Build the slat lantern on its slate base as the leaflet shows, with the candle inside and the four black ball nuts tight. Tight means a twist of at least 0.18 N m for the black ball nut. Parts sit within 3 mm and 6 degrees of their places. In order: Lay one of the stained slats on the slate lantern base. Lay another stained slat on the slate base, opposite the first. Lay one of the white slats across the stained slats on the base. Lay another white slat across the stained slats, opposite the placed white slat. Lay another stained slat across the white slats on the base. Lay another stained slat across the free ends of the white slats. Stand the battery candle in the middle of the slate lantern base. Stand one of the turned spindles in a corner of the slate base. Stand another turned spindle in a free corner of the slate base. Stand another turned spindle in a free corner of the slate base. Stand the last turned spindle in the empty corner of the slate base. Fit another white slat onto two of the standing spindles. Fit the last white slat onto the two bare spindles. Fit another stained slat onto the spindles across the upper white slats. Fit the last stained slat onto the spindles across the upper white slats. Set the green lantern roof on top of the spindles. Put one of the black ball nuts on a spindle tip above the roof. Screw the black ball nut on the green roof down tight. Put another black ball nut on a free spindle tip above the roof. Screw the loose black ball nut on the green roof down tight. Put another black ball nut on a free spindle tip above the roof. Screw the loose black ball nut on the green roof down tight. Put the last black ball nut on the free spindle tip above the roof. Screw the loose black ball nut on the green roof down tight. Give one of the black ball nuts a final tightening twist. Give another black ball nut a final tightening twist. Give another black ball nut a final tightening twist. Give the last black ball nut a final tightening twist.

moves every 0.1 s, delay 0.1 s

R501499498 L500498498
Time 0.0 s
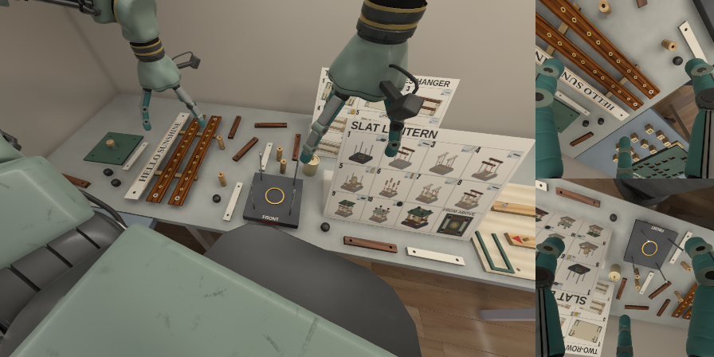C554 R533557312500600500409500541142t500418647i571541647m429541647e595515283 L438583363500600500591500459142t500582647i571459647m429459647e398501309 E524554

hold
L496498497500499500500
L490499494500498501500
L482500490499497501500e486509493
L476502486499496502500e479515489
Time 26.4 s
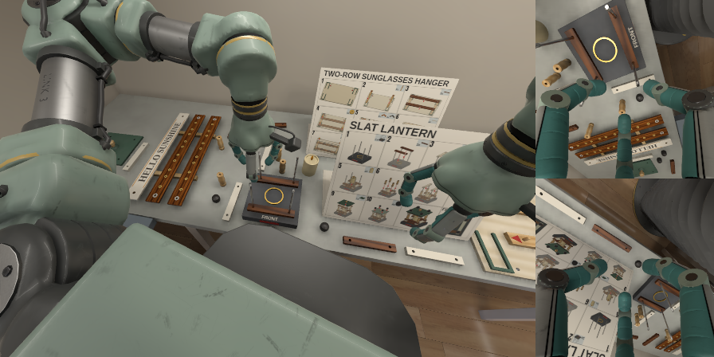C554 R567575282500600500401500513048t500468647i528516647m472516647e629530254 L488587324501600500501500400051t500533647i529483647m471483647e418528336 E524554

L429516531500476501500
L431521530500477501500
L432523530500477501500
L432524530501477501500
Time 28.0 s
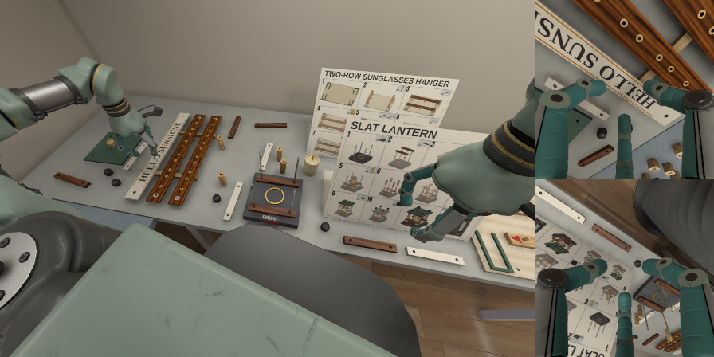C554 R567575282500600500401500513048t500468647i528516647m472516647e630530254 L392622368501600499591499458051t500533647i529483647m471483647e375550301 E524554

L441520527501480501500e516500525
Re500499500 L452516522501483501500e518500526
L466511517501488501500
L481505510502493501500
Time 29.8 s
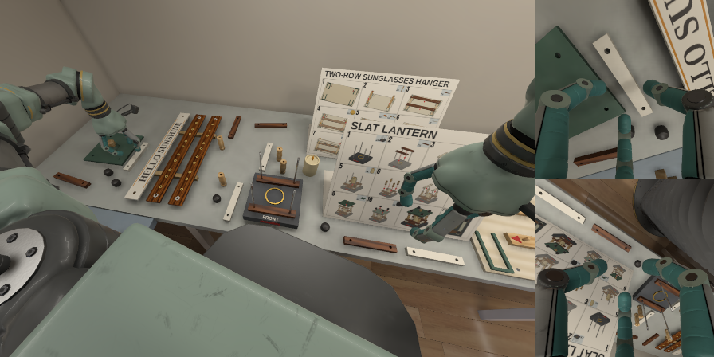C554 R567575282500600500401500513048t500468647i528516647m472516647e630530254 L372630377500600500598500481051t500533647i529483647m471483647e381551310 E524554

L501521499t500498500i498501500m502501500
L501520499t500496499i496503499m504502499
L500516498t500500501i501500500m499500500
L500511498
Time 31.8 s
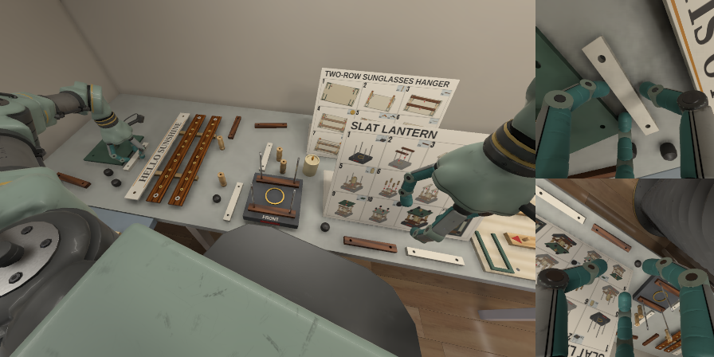C554 R567575282500600500401500513048t500468647i528516647m472516647e630530254 L372639377500600500598500481039t500526646i524486646m475486646e383554312 E524554

Lt500496500i496502500m503502500
Lt500496500i496502500m503502500
Lt500501500i501500500m504502500
Li501500500
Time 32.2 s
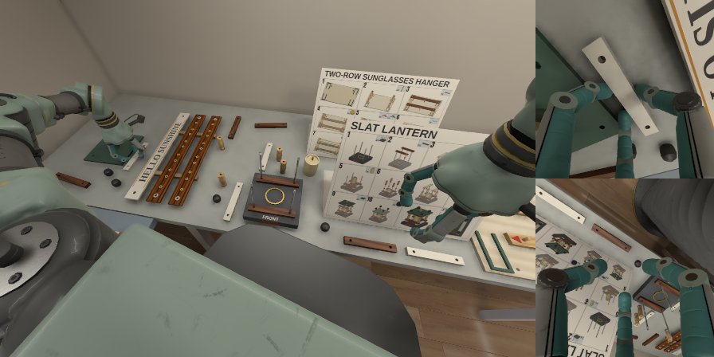C554 R567575282500600500401500513048t500468647i528516647m472516647e630530254 L373639377500600500598500481033t500523647i521487647m478487646e383554312 E524554

Lm504502500
Lm501501500
Lt500496499i496503499m503502499
L502496498t500493498i492505497m505504497
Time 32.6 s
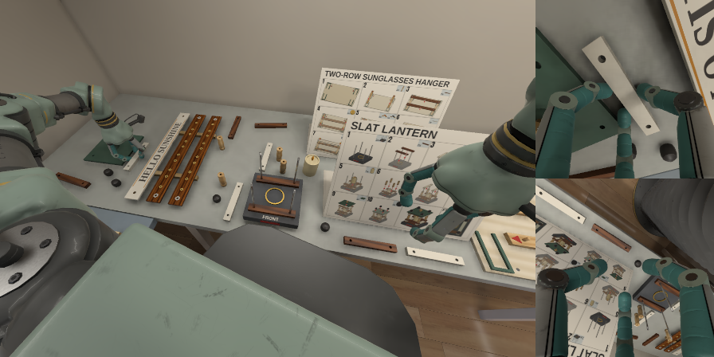C554 R567575282500600500401500513048t500468647i528516647m472516647e630530254 L373639377500600500598500481032t500524647i521488647m481488646e383554312 E524554

L506483497
L514468494t500493498m505504498
L532457487i499503499m502504499
L549455480
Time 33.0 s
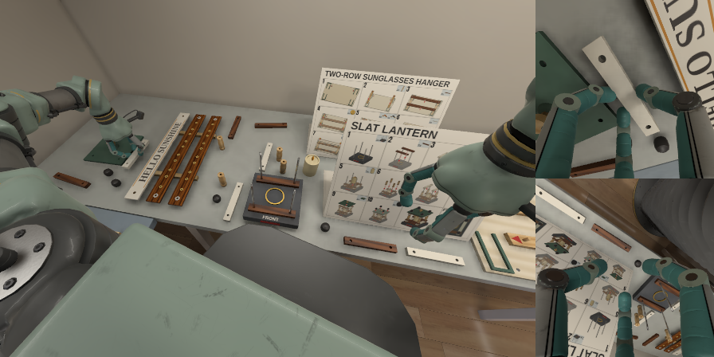C554 R567575282500600500401500513048t500468647i528516647m472516647e630530253 L377631376500600500598500481025t500523647i516489645m485489645e380551308 E524554

L563459476i501504500m500505499
L569463474
L571467473
L572470473499500499500
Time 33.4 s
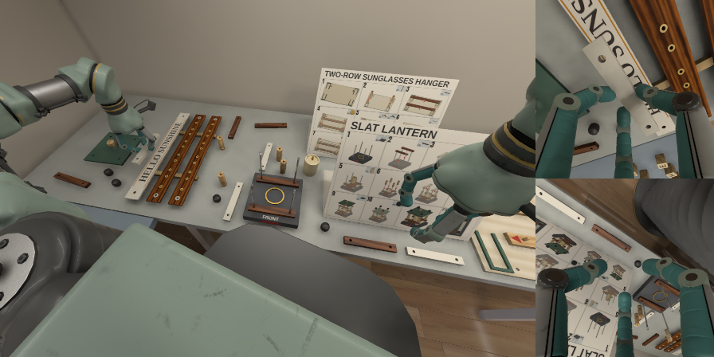C554 R567575282500600500401500513048t500468647i528516647m472516647e630530254 L400618368499600501598501481025t500523647i516489645m485490645e375549302 E524554

L573472473
L574472472i497503499m502503499
Re500500500 L574473472e515488523
L574473472
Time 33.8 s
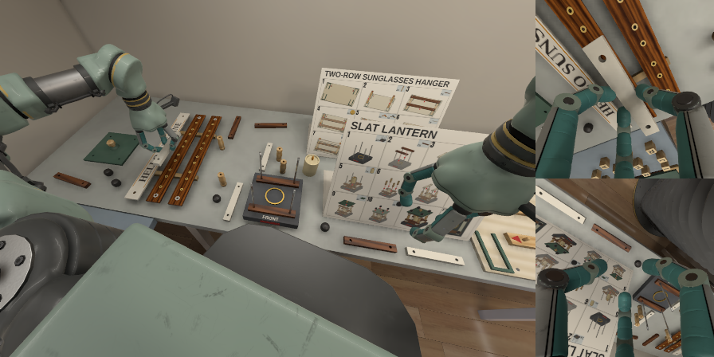C554 R567575282500600500401500513048t500468647i528516647m472516647e630530254 L422610360500600501598500481025t500523647i516489645m485489645e377548304 E524554

L573472472
L573473472
L573473472
L573473473e543478540
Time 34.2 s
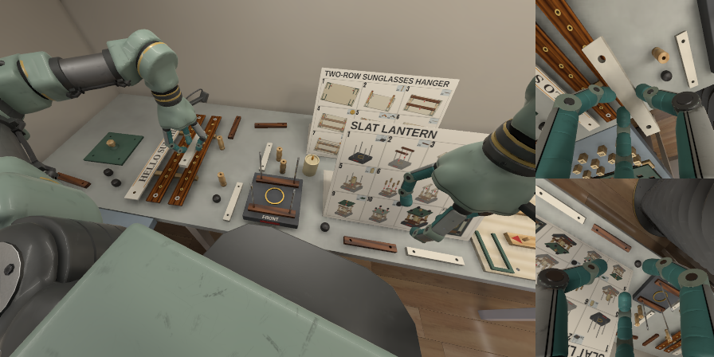C554 R567575282500600500401500513048t500468647i528516647m472516647e630529254 L450600350500600500598500481025t500523647i515489645m485489645e388541317 E524554

L573473472
L573472473
L573473472
L573475472
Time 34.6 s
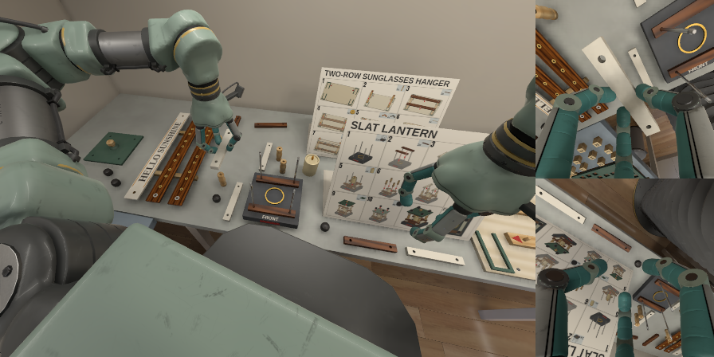C554 R567575282500600500401500513048t500468647i528516647m472516647e630529254 L476590340500600500598500481025t500523647i515489645m485489645e406533331 E524554

L574478472
L574483472
L572494473
L566505475
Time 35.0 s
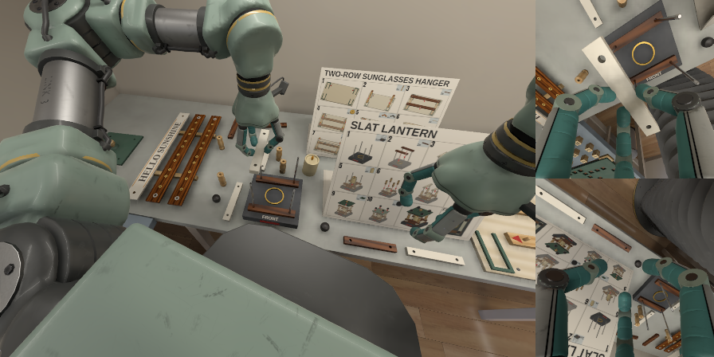C554 R567575282500600500401500513048t500468647i528516647m472516647e629529254 L501585331500600500598500481025t500523647i515489645m485489645e432527341 E524554

L547516481
L527521489
L510517495
L502509498
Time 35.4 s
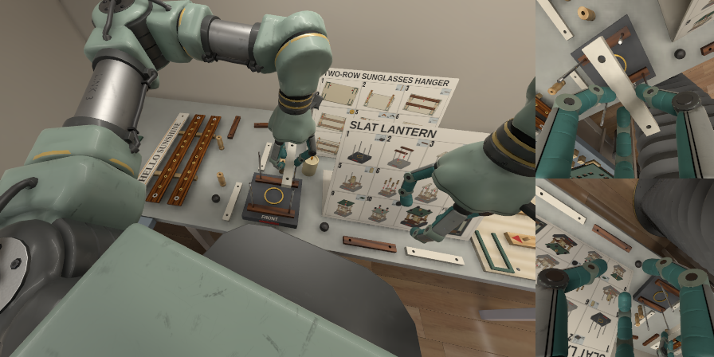C554 R567575282500600500401500513048t500468647i528516647m472516647e629529254 L514591326500600500598500481025t500523647i515489645m485489645e446531344 E524554

hold
hold
Lt500494498i499504499m502504499
hold
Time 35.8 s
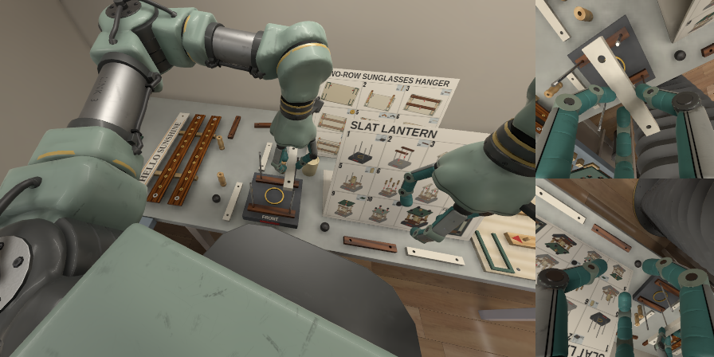C554 R567575282500600500401500513048t500468647i528516647m472516647e629529254 L514592326500600500598500481025t500523647i515489645m485489645e446532344 E524554

hold
L499499500
L498499500
hold
hold
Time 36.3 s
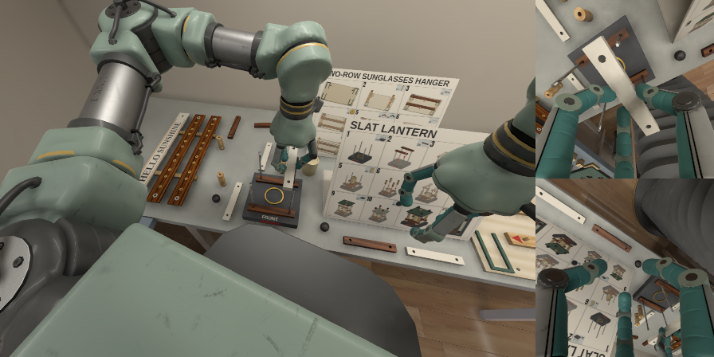C554 R567575282500600500401500513048t500468647i528516647m472516647e629529254 L514592326500600500598500481025t500523647i516489645m485489645e446532344 E524554

hold
L506503498
L512506497501500499500
L513509496
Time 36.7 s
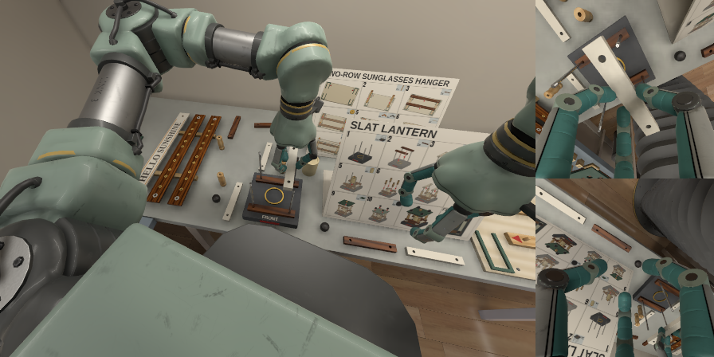C554 R567575282500600500401500513048t500468647i528516647m472516647e629529254 L516593326501600500598499481025t500523647i516489645m485489645e448532344 E524554

L509508497
L503507498500500499500
L500505499
L499504499m502505498
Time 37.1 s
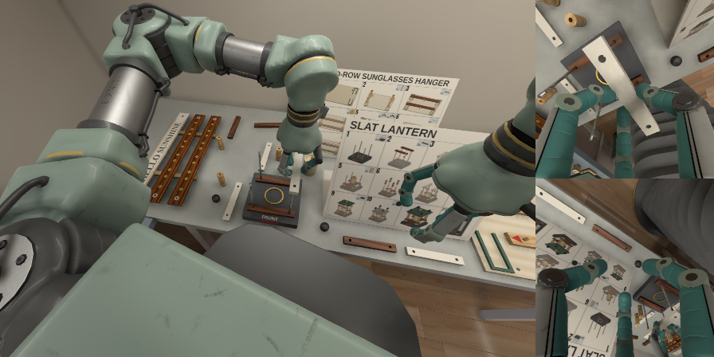C554 R567575282500600500401500513048t500468647i528516647m472516647e629529254 L518596326501600500598499481025t500523647i516489645m485489645e450535345 E524554

L499506499
L499515499
L499527499
L499540499
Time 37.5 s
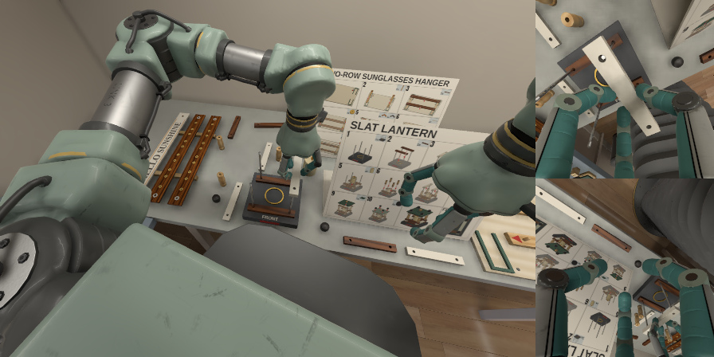C554 R567575282500600500401500513048t500468647i528516647m472516647e629529254 L518601326502600500598498481025t500523647i516489645m485490645e450538345 E524554

L499550499
L499554499
L499554499
L500545499
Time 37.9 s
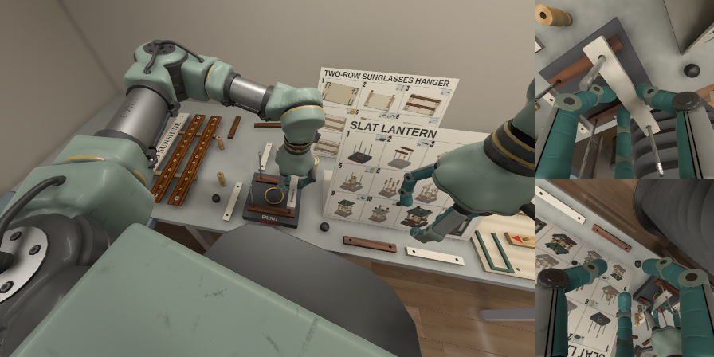C554 R567575282500600500401500513048t500468647i528516647m472516647e629529254 L518619326501600500598499481025t500523647i516489645m485490645e451550346 E524554

L500534499
L499519499
hold
hold
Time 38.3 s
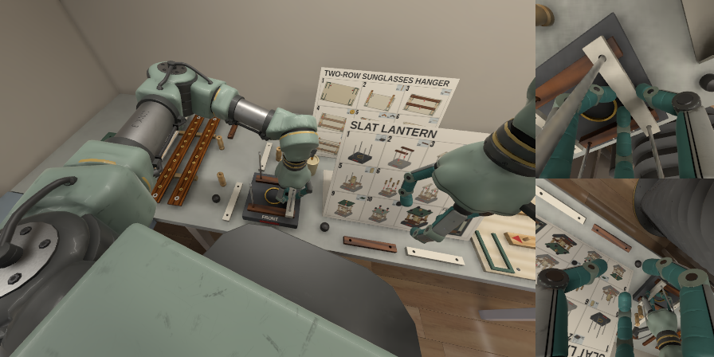C554 R567575282500600500401500513048t500468647i528516647m472516647e629529254 L518628326502600500598498481025t500523647i516489645m485490645e451556346 E524554

hold
L500498499t500495498i499503499m501504499
L500495499t500498500i500501500m500501500
L500483499500500501500t500501500i501500500m499500500
L500469499500500502500t500502500i502499500m498499500
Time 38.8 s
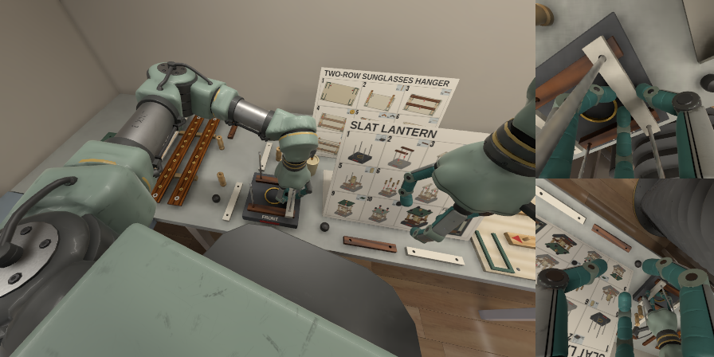C554 R567575282500600500401500513048t500468647i528516647m472516647e629529254 L518628326502600500598498481025t500524647i516489645m485490645e451556346 E524554

L500455499t500503499i503498500m497498500
L500447499t500504499i504498500m496498500
L499444499t500511500i512494501m488494501
L499444500499499500500t500514500i516492501m484492501
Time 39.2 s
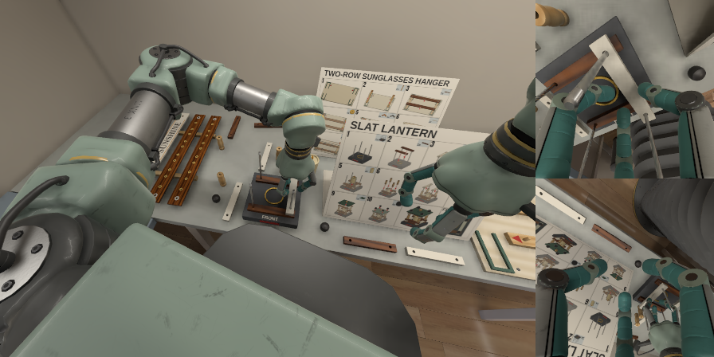C554 R567575282500600500401500513048t500468647i528516647m472516647e629529254 L518613326500600500598500481033t500528647i519487646m482488645e451543346 E524554

L498446503499493500500t500511500m486493501
L497451508499485500500i509496500
L494464516500473500500m496498501
L491479523500462501500
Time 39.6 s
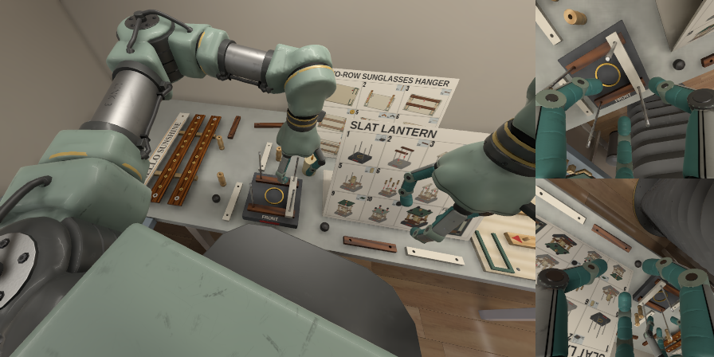C554 R567575282500600500401500513048t500468647i528516647m472516647e629529254 L518595327500600500600500491063t500541647i534480646m467480646e449533345 E524554

L489492528500455501500m498500500
L488499530500452500500m499500500
L488503531500452500500
L488504531500452500500
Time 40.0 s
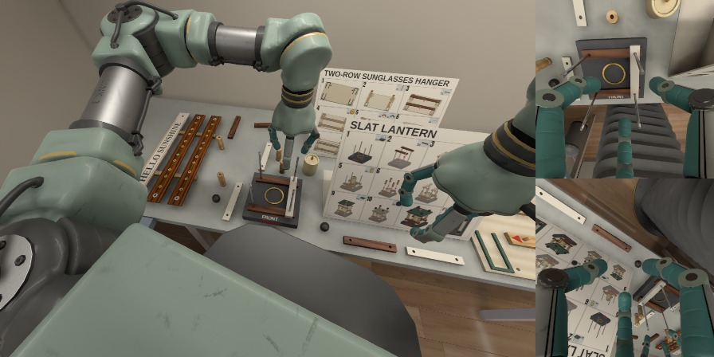C554 R567575282500600500401500513048t500468647i528516647m472516647e629529254 L514592337500600499590500543065t500541647i535480646m465480647e443535344 E524554

L489505531501452500500
L489507531501452500500
L489508531501452501500
L488509531500452500500
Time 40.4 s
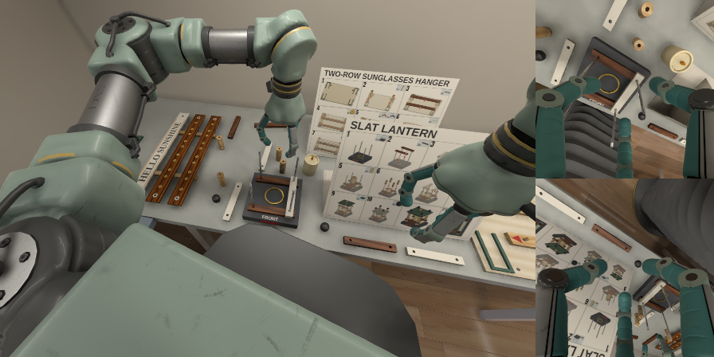C554 R567575282500600500401500513048t500468647i528516647m472516647e629529254 L510594349500600500551500586065t500541647i535480646m465480647e440539344 E524554

L489510530500452500500
L489512530500452500500
L489514529500452500500
L489517528501452501500
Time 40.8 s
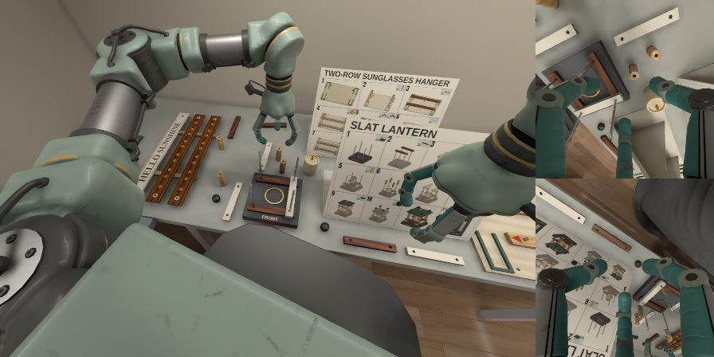C554 R567575282500600500401500513048t500468647i528516647m472516647e629529254 L507598360500600499495501600065t500541647i535480646m465480647e438544344 E524554

L490520526501452501500
L491524525501452500500
L492529524501452500500
L492535521500452500500
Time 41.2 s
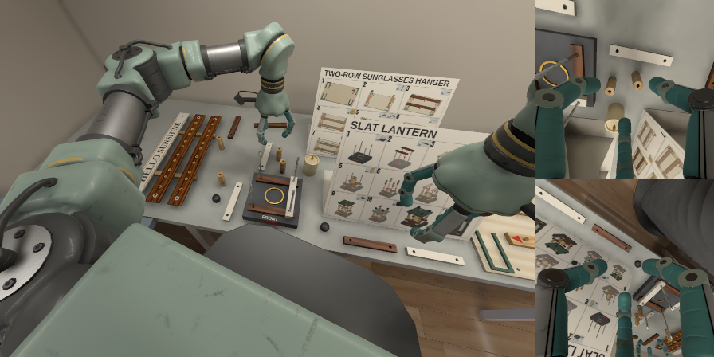C554 R567575282500600500401500513048t500468647i528516647m472516647e629529254 L503606369500600500441500581065t500541647i535480646m465480647e437552344 E524554

L494541517500454500500
L495546513500457500500
L497543507501466500500
L498535503501476500500
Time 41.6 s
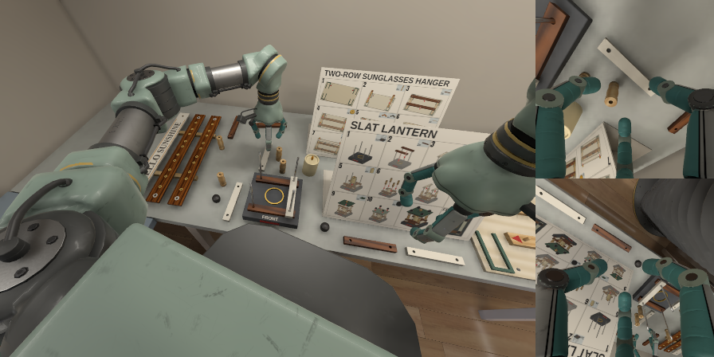C554 R567575282500600500401500513048t500468647i528516647m472516647e629529254 L501621375500600499408500538065t500541647i535480646m465480647e438563343 E524554

L499521500501487500500
hold
hold
hold
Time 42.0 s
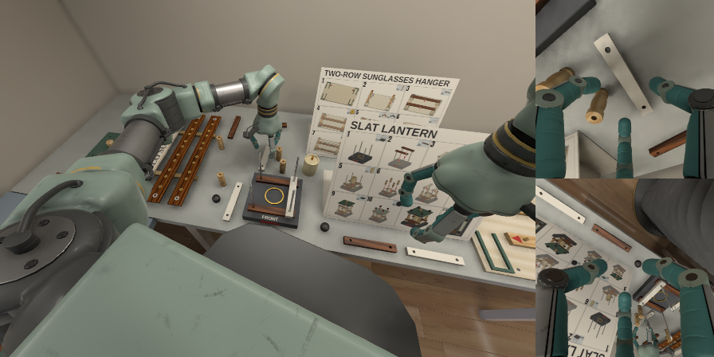C554 R567575282500600500401500513048t500468647i528516647m472516647e629529254 L501629376500600500403500523065t500541647i535480646m465480647e439567343 E524554

hold
hold
L501507498t500495500i496502500m504503500
L501516498
L501522497t500494500i496502500m505503500
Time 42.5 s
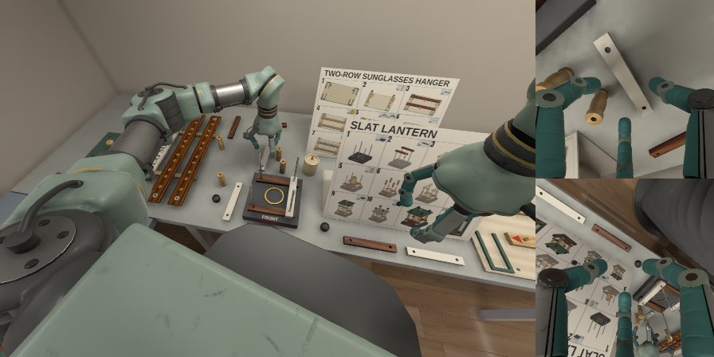C554 R567575282500600500401500513048t500468647i528516647m472516647e629529254 L501631376500600500403500523059t500537647i533481646m467482647e439569342 E524554

L500522498t500494500i496502500m505502500
L500517499t500494500i496502500m505502500
L500513499t500494500i496502500m505502500
L500506499t500494500i496503500m504503500
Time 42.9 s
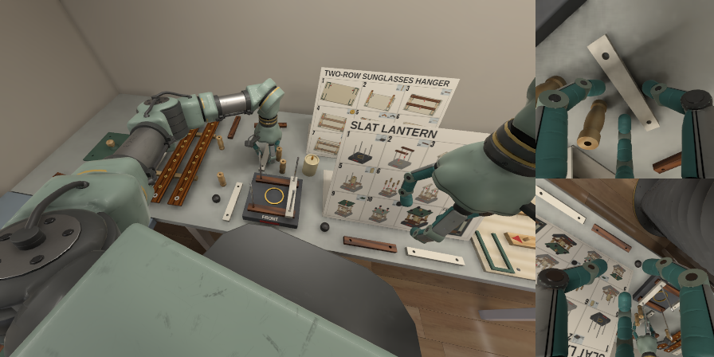C554 R567575282500600500401500513048t500468647i528516647m472516647e629529254 L501638376500600500403500523048t500530647i528483646m473484647e440573341 E524554

Lt500494500i496503500m504503500
Lt500494500i496503500m504503500
Lt500494500i496502500m505503500
Lt500494500i496502500m505502500
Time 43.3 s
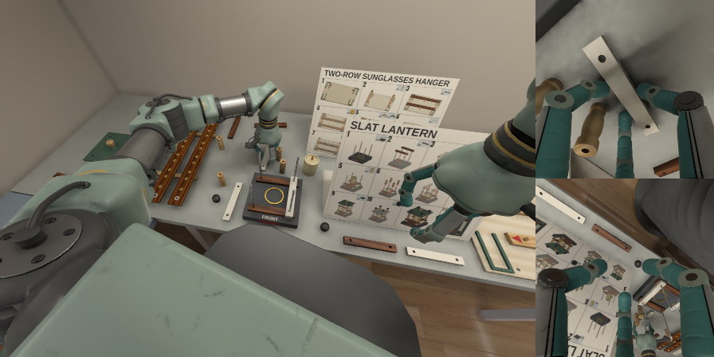C554 R567575282500600500401500513048t500468647i528516647m472516647e629529254 L501639376500600500403500523036t500524647i524486646m477487647e440573341 E524554

Lt500499500i496502500m505503500
Li496503500m500500499
Li496503500
Li496503500m498500500
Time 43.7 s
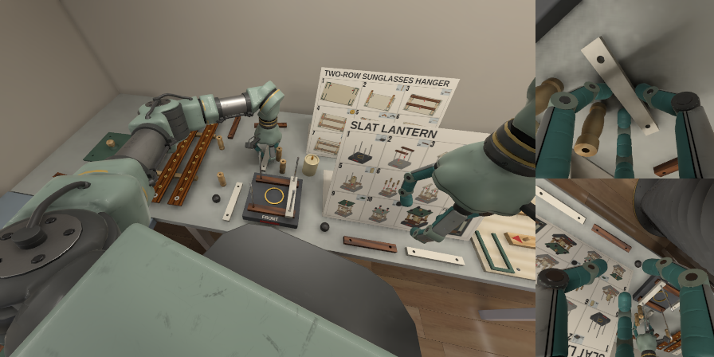C554 R567575282500600500401500513048t500468647i528516647m472516647e629529254 L501639376500600500403500523032t500523647i520487647m479487646e440573341 E524554

Li496503500
Lt500498499i499502499m500501500
L499497499t500494498i495504498m505503498
L499483499500502500500t500492497i494505497m507504497
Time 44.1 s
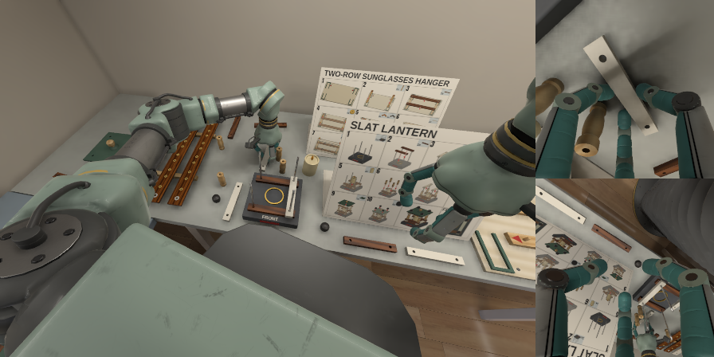C554 R567575282500600500401500513048t500468647i528516647m472516647e629529254 L501639376500600500403500523031t500523647i518488647m479487646e440573341 E524554

L499465498500505499500
L499444496501511499500t500492497m503504498
L497432493500519500500t500493497i498505498m500504499
L496427488500529500500m499505500
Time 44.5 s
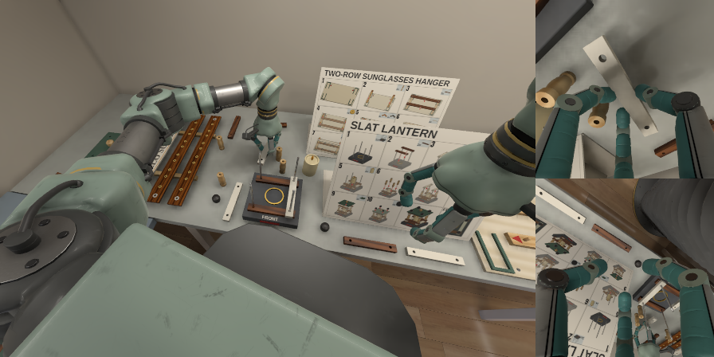C554 R567575282500600500401500513048t500468647i528516647m472516647e629529254 L501623375501600500406501534025t500522647i515489646m483488645e437564343 E524554

L494429483500538500500
L493440479500544500500
L492450476500546501500i500506499
L492462475500547501500i497504498m503503498
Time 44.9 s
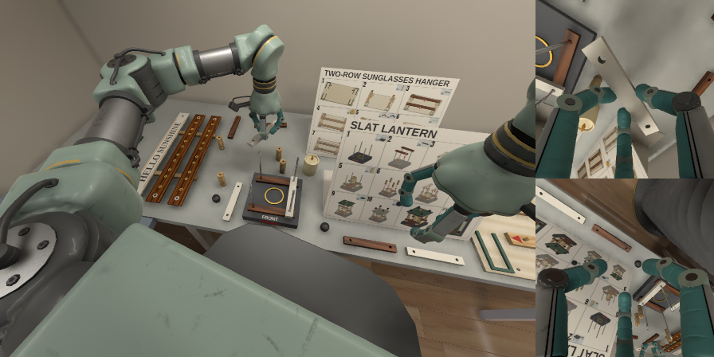C554 R567575282500600500401500513048t500468647i528516647m472516647e629529254 L499602369501600500433500574025t500523647i514489645m482489645e433548343 E524554

L492469475500547500500
L492477474500547500500
L492482474500547500500
L491486474500547501500
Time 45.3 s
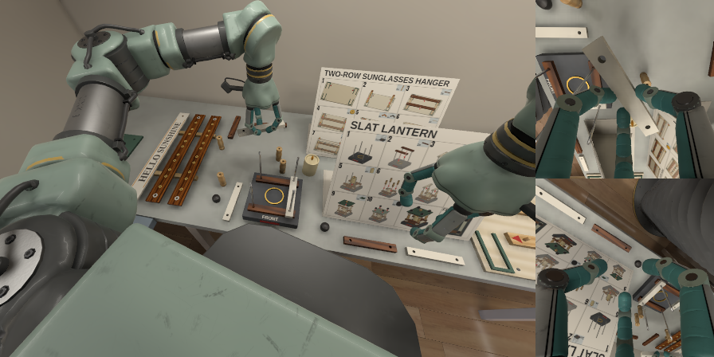C554 R567575282500600500401500513048t500468647i528516647m472516647e629529254 L496593360501600501484499599025t500523647i514489645m484489645e428540342 E524554

L491488474500547501500
L491491473500547500500
L492493473500547500500
L492494473499547500500
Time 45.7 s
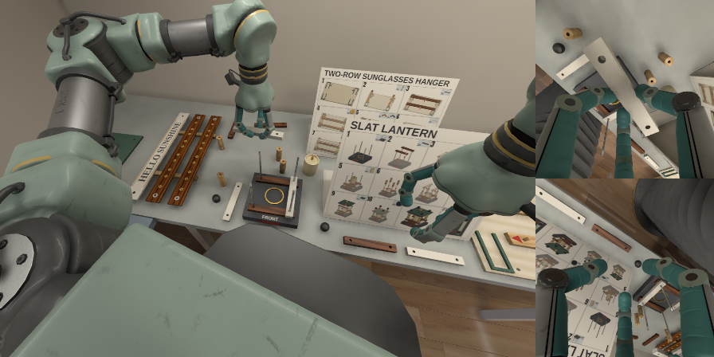C554 R567575282500600500401500513048t500468647i528516647m472516647e629529254 L493590351501600501540499592024t500523647i514489645m484489645e423536340 E524554

L492494473500547500500
L491495473500547500500
L491496473500548500500
L491497474500547501500
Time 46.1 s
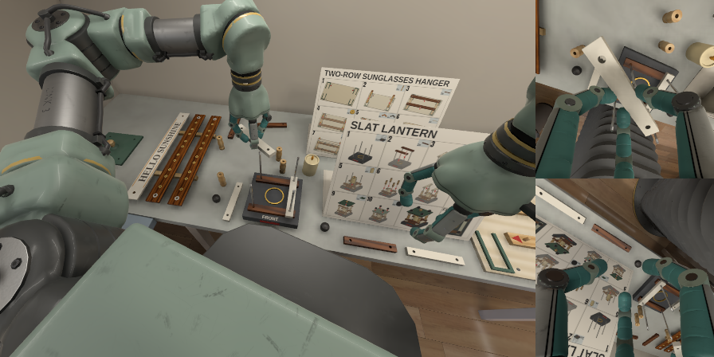C554 R567575282500600500401500513048t500468647i528516647m472516647e629529254 L490589342501600500583499556024t500523647i514489645m484489645e420533338 E524554

L492498475500547500500
L493501476500545500500
L493504478500542500500
L495507483500534500500
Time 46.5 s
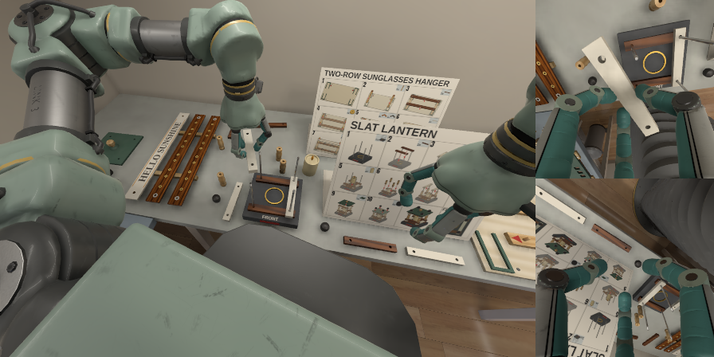C554 R567575282500600500401500513048t500468647i528516647m472516647e629529254 L488589334501600500600499504024t500523647i514489645m484489645e417532337 E524554

L496510488500525500500
L498508494499514500500
hold
hold
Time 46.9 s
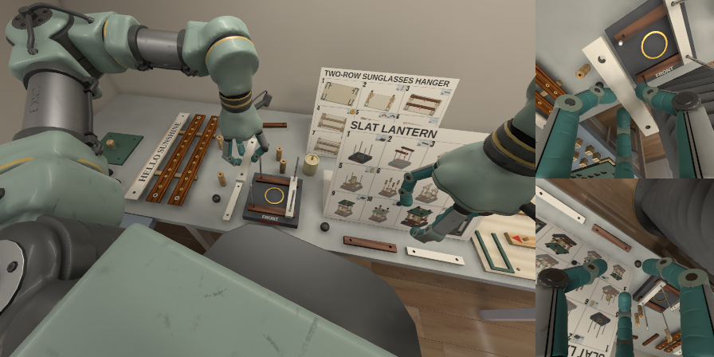C554 R567575282500600500401500513048t500468647i528516647m472516647e629529254 L487592332501600500598499481024t500523647i514489645m484489645e416533337 E524554

hold
L509502498500499499500
L516506496500499498500
L516508496
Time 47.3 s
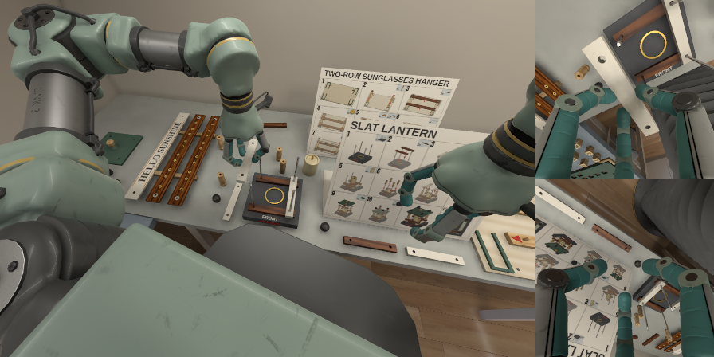C554 R567575282500600500401500513048t500468647i528516647m472516647e630529254 L489593331502600499598498482024t500523647i514489645m484489645e418533338 E524554

L511508497
L505506499501500499500
L501505499
L499505499
